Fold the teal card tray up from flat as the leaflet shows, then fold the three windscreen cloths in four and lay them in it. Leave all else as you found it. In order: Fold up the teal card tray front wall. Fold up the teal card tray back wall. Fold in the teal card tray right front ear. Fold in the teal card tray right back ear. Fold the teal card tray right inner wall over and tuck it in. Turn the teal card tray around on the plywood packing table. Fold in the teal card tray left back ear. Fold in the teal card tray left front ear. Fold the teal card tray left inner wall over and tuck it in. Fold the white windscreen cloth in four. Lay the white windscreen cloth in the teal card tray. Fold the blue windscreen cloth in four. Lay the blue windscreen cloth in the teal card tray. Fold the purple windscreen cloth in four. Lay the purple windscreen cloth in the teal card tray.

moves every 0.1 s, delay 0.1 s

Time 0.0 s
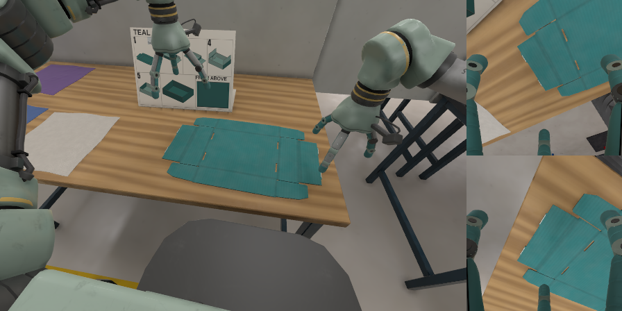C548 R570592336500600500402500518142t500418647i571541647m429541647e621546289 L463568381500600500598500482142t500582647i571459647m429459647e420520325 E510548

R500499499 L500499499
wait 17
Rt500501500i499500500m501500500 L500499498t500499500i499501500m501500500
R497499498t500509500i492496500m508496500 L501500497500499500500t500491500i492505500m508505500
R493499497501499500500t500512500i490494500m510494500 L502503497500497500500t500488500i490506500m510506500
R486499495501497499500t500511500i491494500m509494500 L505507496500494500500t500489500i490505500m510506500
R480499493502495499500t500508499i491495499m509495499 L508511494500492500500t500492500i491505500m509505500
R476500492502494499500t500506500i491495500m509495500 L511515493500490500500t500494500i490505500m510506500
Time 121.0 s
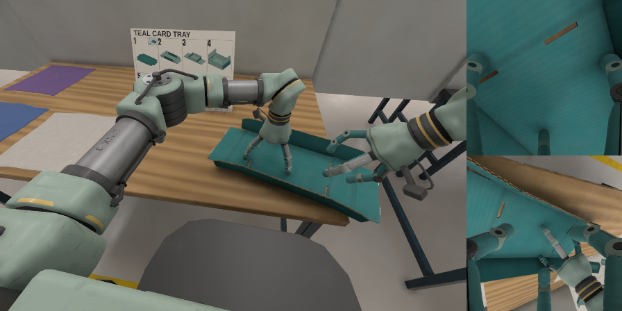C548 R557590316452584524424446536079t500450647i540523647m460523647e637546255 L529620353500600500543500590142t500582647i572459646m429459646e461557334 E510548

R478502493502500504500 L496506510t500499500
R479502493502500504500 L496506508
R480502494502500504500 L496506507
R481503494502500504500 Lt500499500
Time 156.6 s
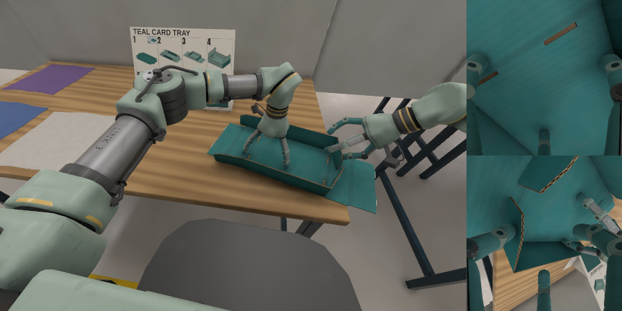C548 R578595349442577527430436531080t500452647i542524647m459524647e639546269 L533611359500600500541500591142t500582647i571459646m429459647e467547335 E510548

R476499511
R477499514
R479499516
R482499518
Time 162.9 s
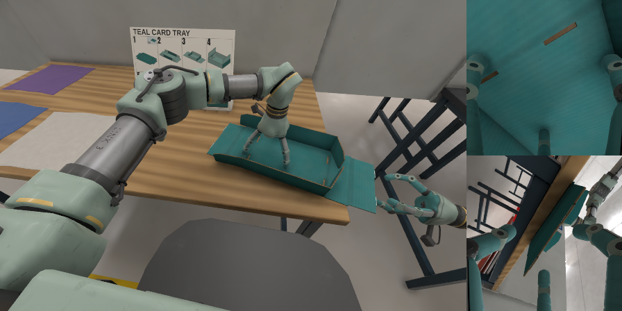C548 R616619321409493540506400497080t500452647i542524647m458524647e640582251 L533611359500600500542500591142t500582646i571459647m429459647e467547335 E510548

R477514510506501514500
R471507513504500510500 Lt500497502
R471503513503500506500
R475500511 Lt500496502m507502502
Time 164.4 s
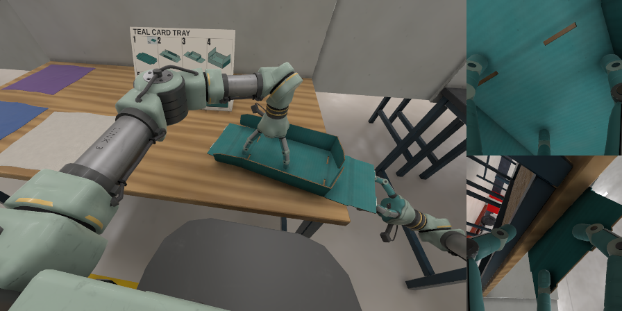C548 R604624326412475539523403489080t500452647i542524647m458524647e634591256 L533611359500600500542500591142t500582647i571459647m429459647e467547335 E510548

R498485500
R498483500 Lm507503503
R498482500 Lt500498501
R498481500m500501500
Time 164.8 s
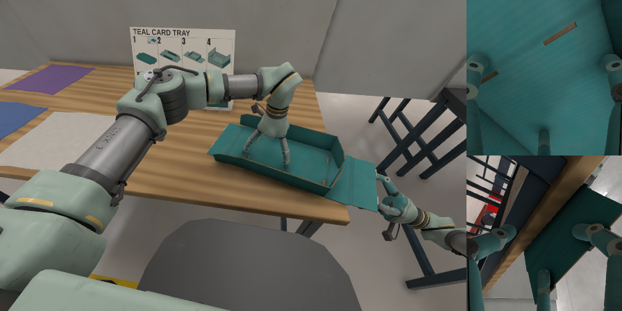C548 R604620326412475539523403489080t500452647i542524647m458523647e636588253 L533611359500600500542500591142t500582647i571459647m429459647e467547335 E510548

R498482500500500501500 Li494506503
R498482500
R496482501m500502500
R495482502501500501500
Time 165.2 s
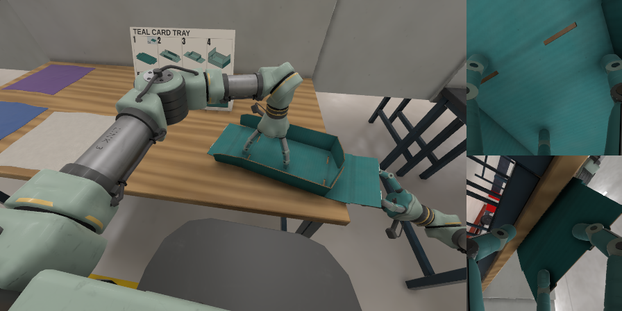C548 R603615326412474539524403489079t500452647i542523647m458523647e639585251 L533611359500600500542500591142t500582647i571459647m429459647e467547335 E510548

R494482502i500501500e505489499
R494482503 Li494505502
R493483503i499502500
R492483503m500503500
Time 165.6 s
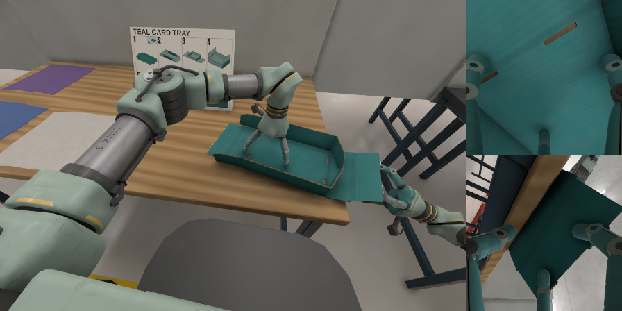C548 R602610327412473539525404489079t500452647i542523647m458523647e640581250 L533611359500600500542500591142t500582647i571459647m429459647e467547335 E510548

R491484503 Lt500498500
R491484503
R491484503i500501500
R490485504
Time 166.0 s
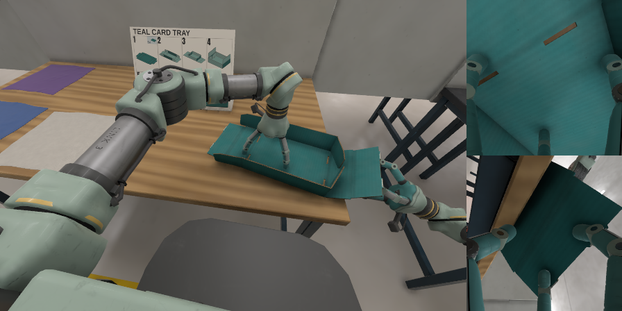C548 R600606328412473539525404488080t500452647i541524647m459524646e642579249 L533611359500600500542500591142t500582646i571459646m429459647e467547335 E510548

R489485504 Lt500498501
R488486505
R488487505
R488487505i501500500 Lt500497501i493505503m507502502
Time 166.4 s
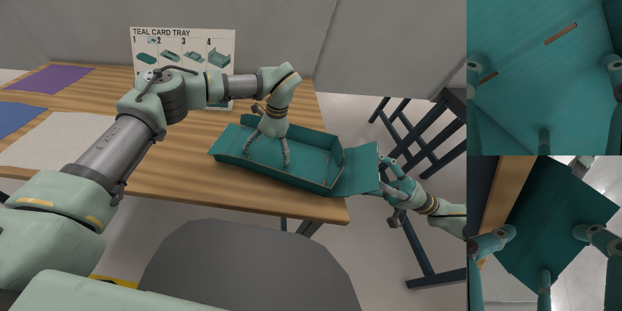C548 R597602329412473539525404489080t500452647i541525647m459524646e642577249 L533611359500600500542500591142t500583646i571459646m429459647e467547335 E510548

R487487505500500499500 Lt500497502
R487488505499500498500 Lt500496502
R486488506
R486489506498500497500
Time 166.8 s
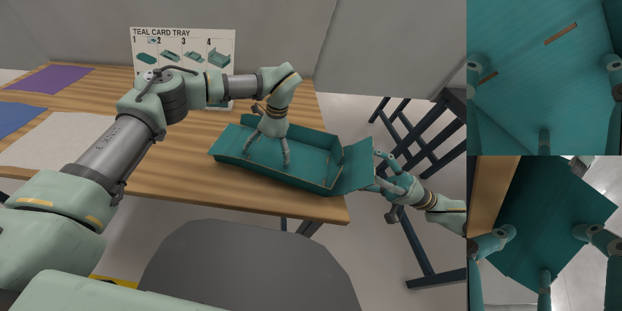C548 R594598331412474539524404489080t500452647i542524647m459525646e643575248 L533611359500600500542500591142t500582647i571459646m429459646e467547335 E510548

R486489506497500494500
R486489506496500491500 Li493506504m507503503
R486489506494500486500
R485489506493500483500m499500501
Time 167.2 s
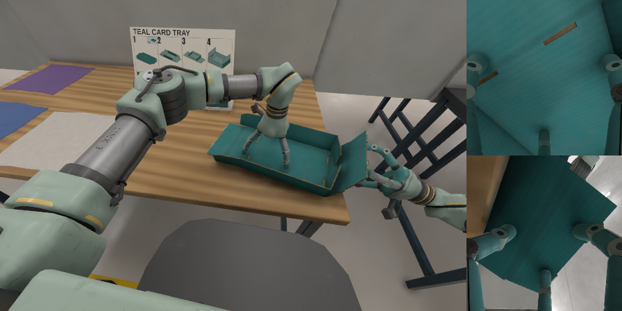C548 R590596332411480540518402492080t500452647i542524647m459525646e644571248 L533611359500600500542500591142t500582647i571459647m429459646e467547335 E510548

R485489506491500481500
R485490506491500480500
R484491507490500479500m499499500
R484493507490500479500 Lt500497501
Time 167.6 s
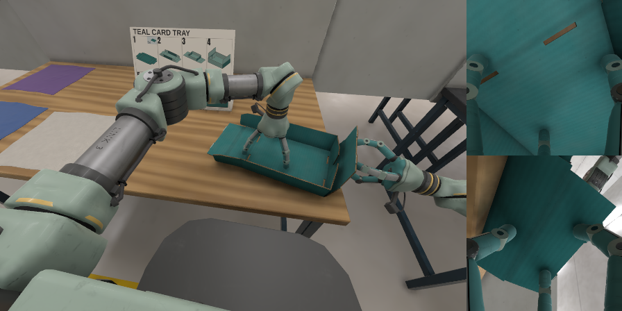C548 R586593334409500541499400500081t500452647i542524647m458526647e646563246 L533611359500600500542500591142t500582647i571459647m429459646e467547335 E510548

R484494507490500479500
R484495507491500479500m500498500
R484496507491500479500
R484496507491500480500 Li493506503
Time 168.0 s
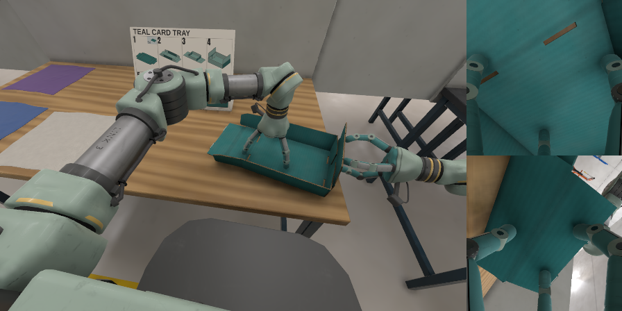C548 R581592336411524540478403509081t500452647i542524647m458525647e647556248 L533611359500600500542500591142t500582647i571459647m429459646e467547335 E510548

R487497507492500484500m501498500
R490497505494500488500e498480513
Li493505502m507503503
R495499502498500496500i499500500m500499500
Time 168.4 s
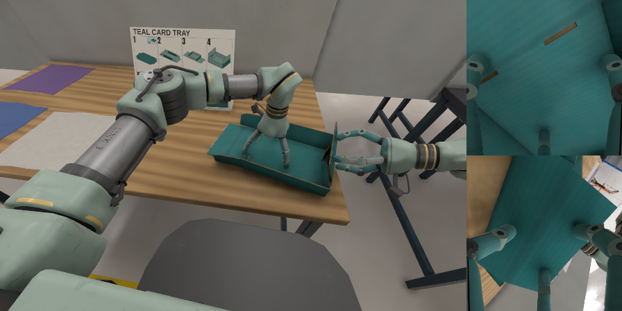C548 R578592338417541537462409516080t500452647i542524647m458524647e647550251 L533611359500600500542500591142t500582647i571459647m429459646e467547335 E510548

hold
hold
hold
hold
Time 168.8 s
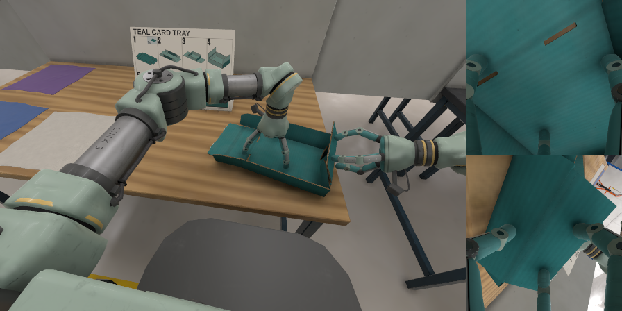C548 R578592338418543537460410517080t500452647i542523646m459523647e647549251 L533611360500600500542500591142t500582647i571459646m429459647e467547335 E510548

Ri498501500
R498500500499500499500m500501500 Li493506504
R498500500498500497500
R497500501496500493500
R496500501495500490500
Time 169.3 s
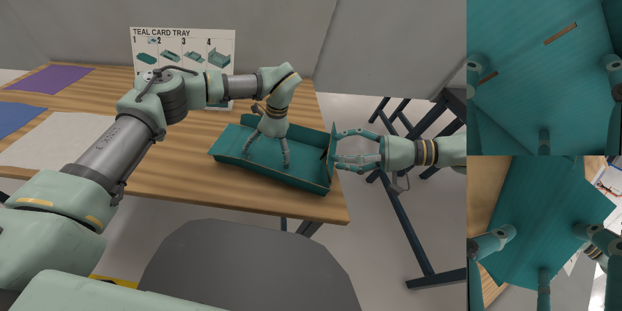C548 R578592338419545537459411518080t500452647i542524646m459524647e646548252 L533611360500600500542500591142t500582647i571459647m429459647e467547335 E510548

R493501502494500487500m499500500
R492502503493500486500
R491503503493500485500i498499501
R492503503492500485500
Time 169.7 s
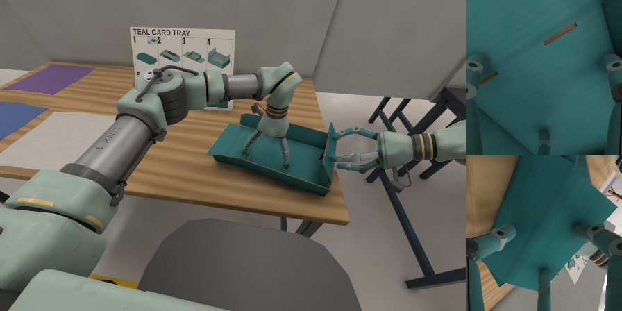C548 R577593338425556534448417522081t500452647i542525646m458524646e645543255 L533611360500600500542500591142t500582647i571459647m429459647e467547335 E510548

R492503503492500485500
R492503503492500485500
R492504503493501484500i498498500
R492504503493501484500 Lt500496502
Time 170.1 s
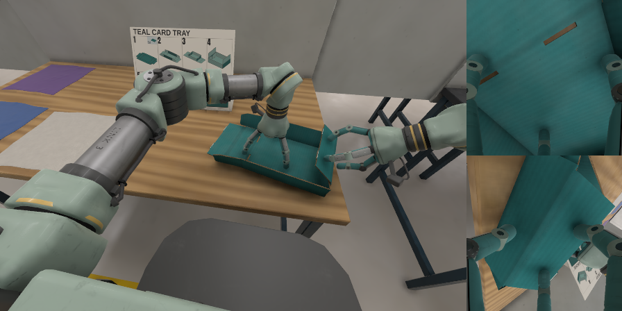C548 R575594339434569529437428528080t500452647i542525647m458524646e642535261 L533611359500600500542500591142t500582647i571459647m429459647e467547335 E510548

R493505503493500484500i498498500
R493505503493500484500m501500500
R494505503493500485500i498498500
R494505503493501485500
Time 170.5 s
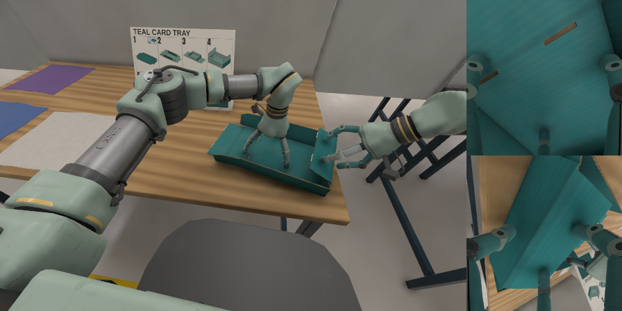C548 R574595340446581524426441532080t500452647i542524647m458524646e638528267 L533611359500600500542500591142t500582647i571459647m429459647e467547335 E510548

R494505502494501488500 Lt500497501
R495506502495501490500 Li493505503
hold
Ri497501501
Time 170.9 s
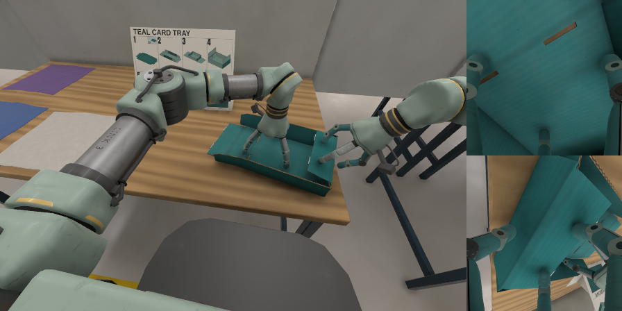C548 R573595340456587520420452536079t500452647i542522646m459524646e634523272 L533611360500600500542500591142t500582647i571459647m429459647e468547335 E510548

hold
hold
R498507500498500495500t500504500i494500501m503498500e496503508 Lt500498501
R498509500497500492500t500505500i494499501m504497500e493501512
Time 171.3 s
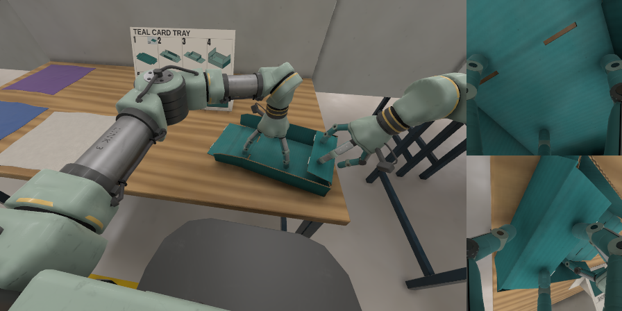C548 R567599339458588520420453538079t500453647i542522646m459524646e626526270 L528615359500600500544500590142t500582647i571459647m429459647e462551336 E510548

R498510500495500489500t500505500i495499500e489500517 Lt500498500
R498510500495501488500t500505500i495498500m504497500e487496518
R498510499494501487500m504497500
R499510499494501488500t500502500m504498500
